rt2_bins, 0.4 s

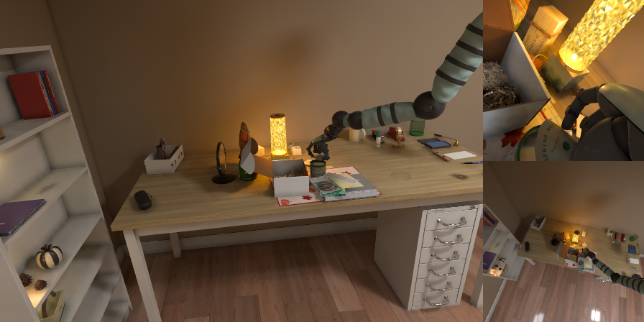R -70 576 851, 0 0 -100, 20 98 0, 30, tips 16 15 109, 24 77 110, 5 43 73, -11 40 65, -27 38 59. Base. Camera -1235 -179 1439, 62 69 -38, 71 -69 -9

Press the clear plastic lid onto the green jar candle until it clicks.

0 128 128 116 128 128 128 176 128 128 128 128 128 128 128 128 128 128 128 128 128 128 128 128 128 128
